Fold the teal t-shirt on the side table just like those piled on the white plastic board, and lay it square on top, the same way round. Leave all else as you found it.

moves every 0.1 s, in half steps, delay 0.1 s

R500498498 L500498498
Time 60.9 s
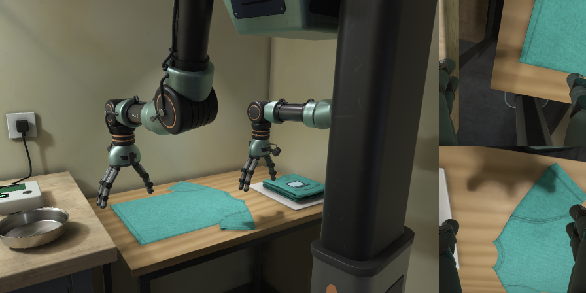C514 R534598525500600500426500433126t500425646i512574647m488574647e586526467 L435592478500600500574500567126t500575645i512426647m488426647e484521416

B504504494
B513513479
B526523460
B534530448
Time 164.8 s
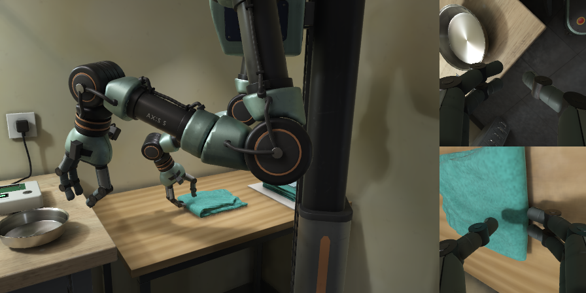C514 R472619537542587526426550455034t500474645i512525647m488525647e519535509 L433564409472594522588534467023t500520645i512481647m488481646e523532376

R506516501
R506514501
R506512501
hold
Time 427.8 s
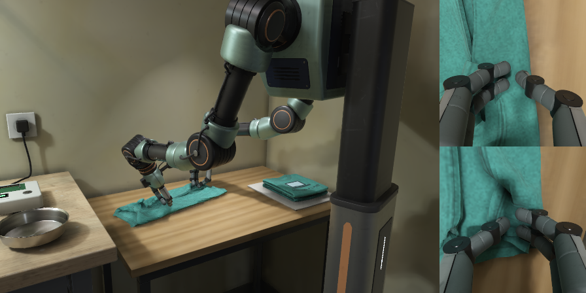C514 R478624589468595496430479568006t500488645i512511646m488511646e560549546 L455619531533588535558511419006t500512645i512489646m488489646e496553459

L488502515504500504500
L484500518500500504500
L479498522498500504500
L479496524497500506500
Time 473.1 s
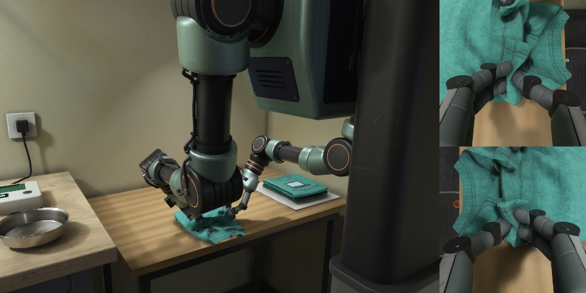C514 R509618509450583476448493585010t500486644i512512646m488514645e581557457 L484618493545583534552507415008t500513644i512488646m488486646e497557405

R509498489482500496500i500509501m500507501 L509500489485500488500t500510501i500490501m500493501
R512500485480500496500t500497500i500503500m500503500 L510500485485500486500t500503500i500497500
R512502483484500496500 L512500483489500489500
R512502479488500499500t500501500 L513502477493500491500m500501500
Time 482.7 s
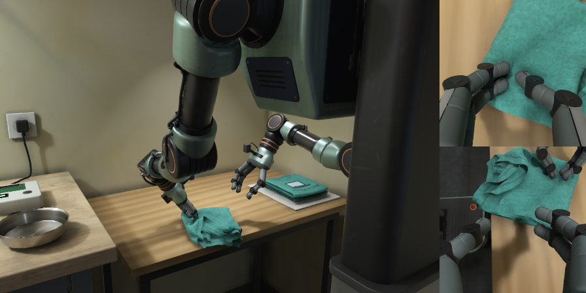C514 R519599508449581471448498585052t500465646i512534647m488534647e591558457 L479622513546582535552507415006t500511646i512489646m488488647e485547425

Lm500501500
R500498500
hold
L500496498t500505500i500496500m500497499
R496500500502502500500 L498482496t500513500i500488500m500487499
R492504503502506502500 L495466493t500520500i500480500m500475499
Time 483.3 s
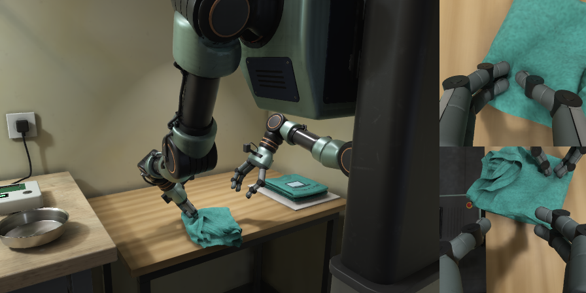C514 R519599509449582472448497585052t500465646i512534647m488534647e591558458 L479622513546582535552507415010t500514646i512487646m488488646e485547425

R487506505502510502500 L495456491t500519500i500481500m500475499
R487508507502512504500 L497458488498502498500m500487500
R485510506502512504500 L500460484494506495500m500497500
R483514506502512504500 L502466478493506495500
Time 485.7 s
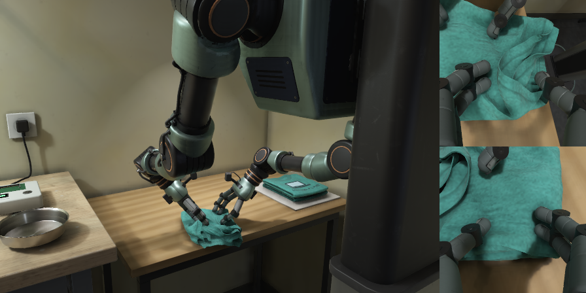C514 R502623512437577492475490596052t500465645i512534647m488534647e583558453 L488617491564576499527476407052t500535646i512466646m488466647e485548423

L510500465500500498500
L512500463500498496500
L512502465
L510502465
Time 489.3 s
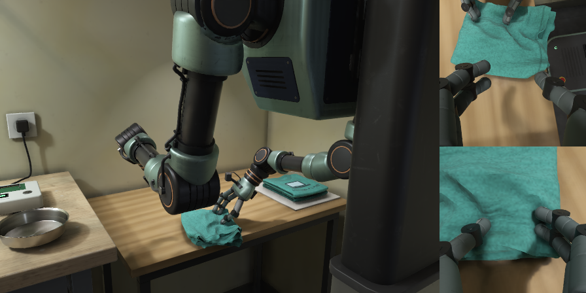C514 R502623512437577492475490596052t500465645i512534647m488534647e583558453 L473599485550583526537507407052t500535646i512466646m488466647e486556402

R504502498500494500500
R504502496500492500500
R504502496500492500500
R506502497500490500500
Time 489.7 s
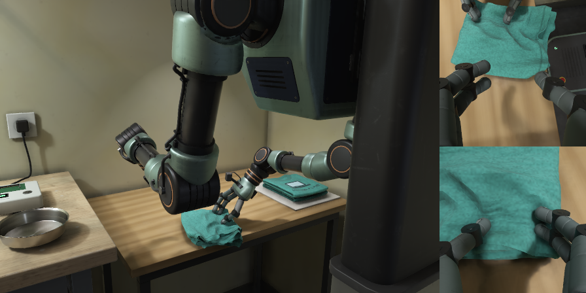C514 R502623512437577489471490595052t500465645i512534647m488534647e583557455 L473599485550583526537507407052t500535646i512466646m488466647e486556403

R506502497500490500500m500500499
R506502497500488498500
R506502497500488498500
R507502495500488500500m500499500
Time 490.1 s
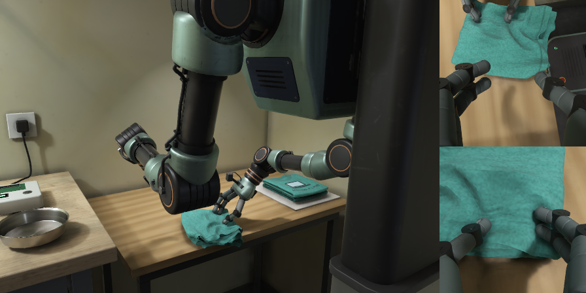C514 R503623512438577485464489593052t500465645i512534647m488535646e582557457 L473599485550583526537507407052t500535646i512466646m488466647e486556403

R509502495498486500500
R509500495498486500500t500499501m500498500
R506500497500486498500
R507502495500488498500
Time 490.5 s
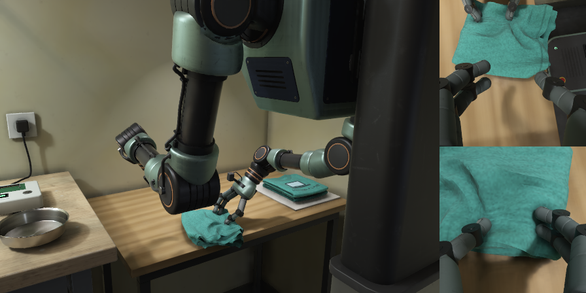C514 R504623512440577479456490589052t500465646i512534647m488535646e582557460 L473599485550583526537507407052t500535646i512466646m488466647e486556403

R507502495500488500500m500497500
R507500495500488500500
R506500497500488500500t500498500
R506502497498490498500
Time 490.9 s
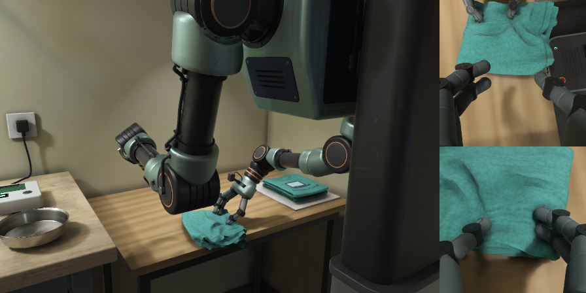C514 R505623511441577475449489585051t500465646i512534647m488534646e582556462 L473599485550583526537507407052t500535646i512466646m488466647e486556403

R506502497500490498500
R506502497500492500500
R507500495500492500500t500499499m500498501
hold
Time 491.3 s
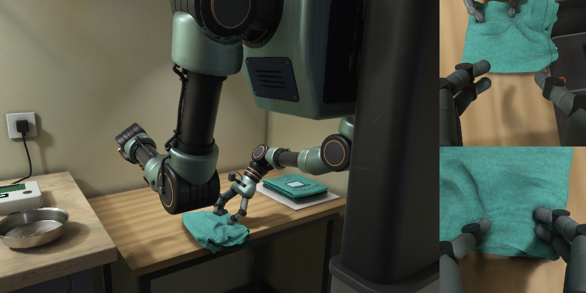C514 R505623511443577472445489583052t500465646i512534647m488534646e581556463 L473599485550583526537507407052t500535646i512466646m488466647e486556403

hold
R502502498m500498500
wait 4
Rt500499501 L504502504
Rm500499499 L509506513
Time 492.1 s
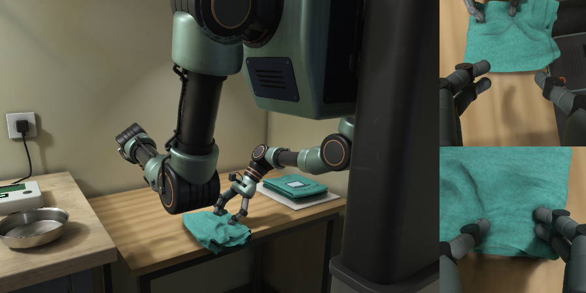C514 R505623511443577471444489582052t500464645i512534647m488534647e581556464 L473599485550583526537507407052t500535646i512466646m488466647e486556403

L512512519500498500500
L512514519
L512516521500496502500
L513516524
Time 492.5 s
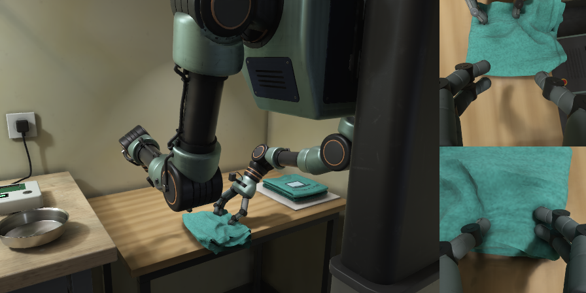C514 R505623511443577471444489582052t500464646i512534647m488534646e581556464 L475602489549583526538507408052t500535646i512466646m488466647e488556406

L515520524502496502500
Rt500499500 L517522524
Rt500499500 L515526524502496502500
Rt500500499 L515528524
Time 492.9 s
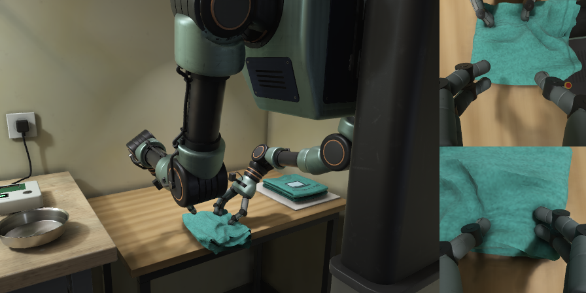C514 R505623511443577471444489582052t500465646i512534647m488534646e581556464 L478607495548583528540508409052t500535646i512466646m488466647e490555410

Rt500500499m500499501 L516530520
Rt500499500 L516532518500498502500
Rt500500501 L515534514
L515534510
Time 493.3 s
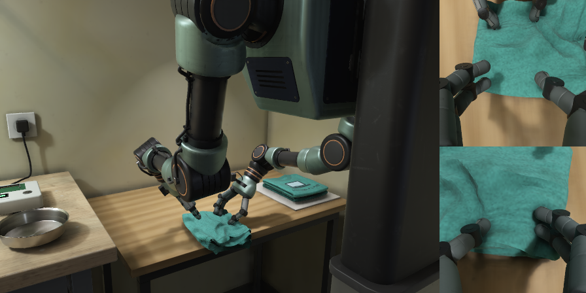C514 R505623511443577471444489582052t500465645i512534647m488534647e581556464 L481614499547584529541508409052t500535646i512466646m488466647e492554414

L509534505
L506530503
L502528500
L500522498
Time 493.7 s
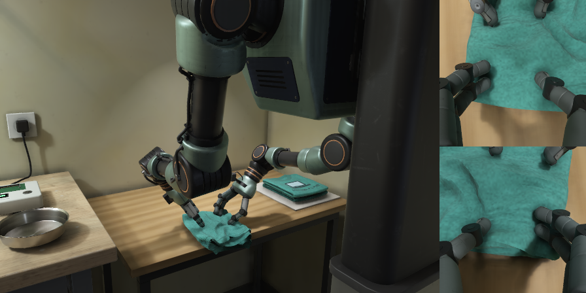C514 R505623511443577471444489582052t500465646i512534647m488534647e581556464 L483621501547584529541508409052t500535646i512466646m488466647e491553415

Rm500498500 L500514496502498500500
R504500496 L503504494
R505500494t500499500 L505502491500496500500
R505502494m500498499 L507502489500496498500
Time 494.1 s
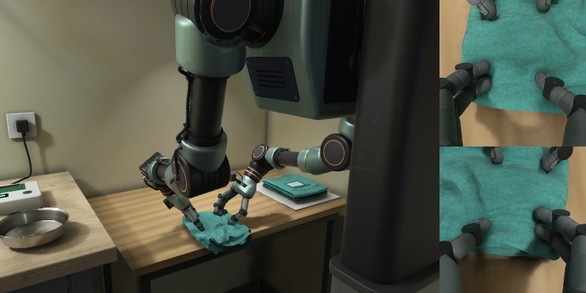C514 R505623511443577471444489582052t500465646i512534647m488534647e581556464 L483623501546583530542509410052t500535646i512466646m488466647e491553415

R505502494 L507502489500496498500m500500499
R507502495 L508502487500496498500
R507500493m500499500 L510500487500494500500
R507500493 L510500487500494500500m500501500
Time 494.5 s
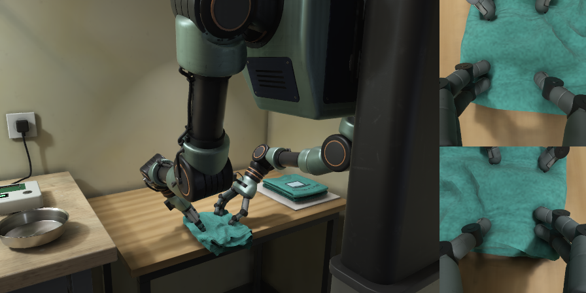C514 R506623510443577471444489582051t500465646i512534647m488534646e582556463 L484623499546583532545509411052t500534645i512466646m488465646e493554412

L510500487500494498500t500502500
R507502495 L510502487500496498500m500502500
R507502495 L508502487500496498500
R507502493 L510500487500496498500t500502500
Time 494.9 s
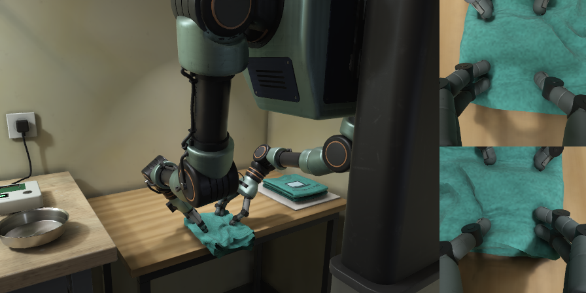C514 R507623510443577471444489582052t500465646i512534647m488534646e582556463 L485623497545582534548509413052t500534645i512466646m488465646e495555409

L510500487500494498500
R505500494 L509500489t500503500
R505500494 L507502491500496500500
L507500493t500502501m500502501
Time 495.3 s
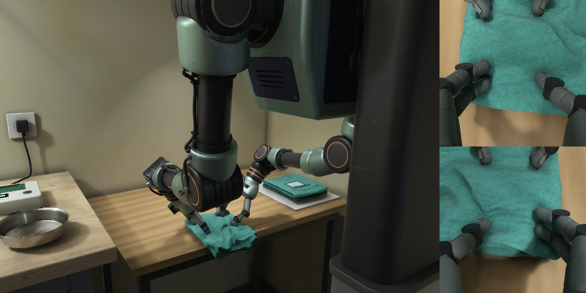C514 R507623509443577471444489582052t500465646i512534647m488534646e583556462 L487623495545582536551509415052t500535645i512466646m488466646e498556406

Rt500499499 L505500493500498498500t500502501
hold
hold
Rt500499500
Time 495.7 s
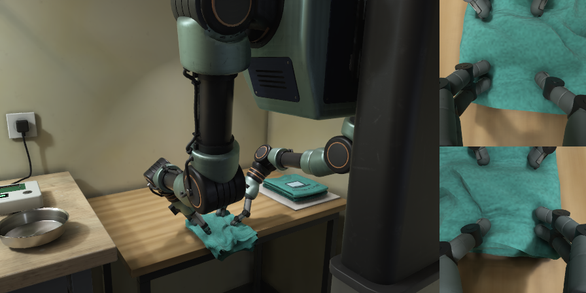C514 R507623509443577471444489582052t500465645i512534647m488534646e583556462 L487623495545581537552509415052t500535646i512466646m488466647e498557405

hold
Rt500499501
hold
Rm500499501 Lm500502499
Lt500501500
hold
Rm500499500 Lm500501500
hold
hold
Rt500500501 Lm500501500
Lm500501500
Lm500500499
Rm500500499 Lm500499500
R502502496 Lm500500501
Rt500499500 Lm500500501
hold
Rt500499499
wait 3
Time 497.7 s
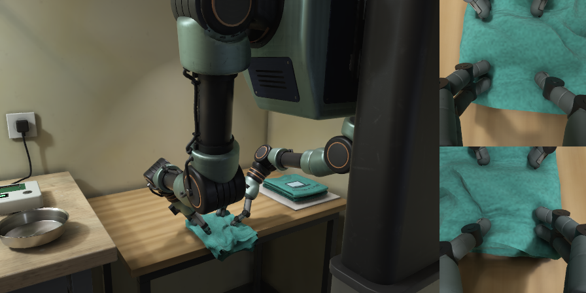C514 R507623509443577471444489582052t500465646i512534647m488534647e583556462 L487623495545581537552509415052t500535645i512466646m488466646e498557405

Rm500499501
Lm500500499
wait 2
Rm500498500
Rt500499501
hold
Lm500501501
R502500496t500495500i500504500m500503500 Lt500506500i500495500m500496501
R504492496500500500500t500485500i500513500m500513500 L500492496502500502500t500516500i500487500m500486501
R504482498502500500500t500474499i500521500m500525499 L498482496504500502500t500528499i500479501m500474500
R504474500506502503500t500468497i500522499m500532497 L496474496506500503500t500533497i500479500m500467498
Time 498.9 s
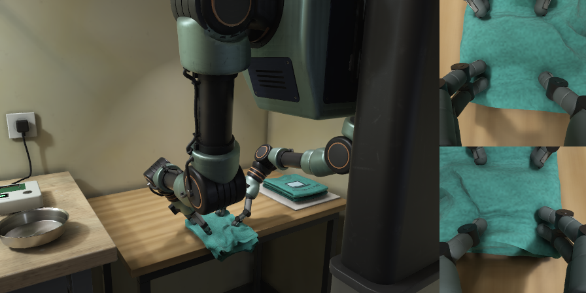C514 R508622509443577471444489582067t500457646i512541647m488540647e583557461 L487622494544581537552510415068t500544646i512458647m488459647e498557405

R504468498508502503500t500473496i500515500m500528496 L496468496508502503500t500527495m500477497
R504466498508500503500t500493499m500508499 L495466493508502503500t500509498i500493499m500494499
R504462500507500505500t500506501i500503500m500496501 L495464493508500503500t500494502m500505501
R506464499509502505500t500509502m500492502 L495464493510500503500t500490503
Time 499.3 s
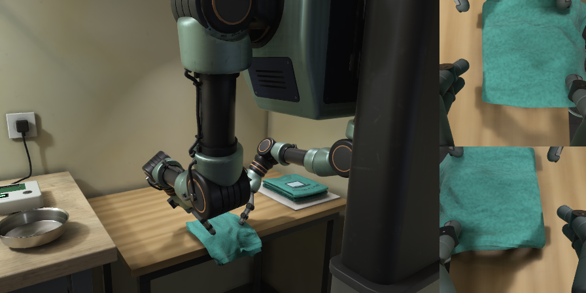C514 R508616509442577475444484581116t500431644i512560647m488567645e585558458 L486616494543580541551515416116t500571643i512441647m488434646e500557402

R506464499511502505500t500506501 L497466494512502503500t500492502
R506466497515502508500 L499466492517502506500m500502500
R509468495519502510500 L501468492521502508500
R511470493523504511500 L503472490523502509500
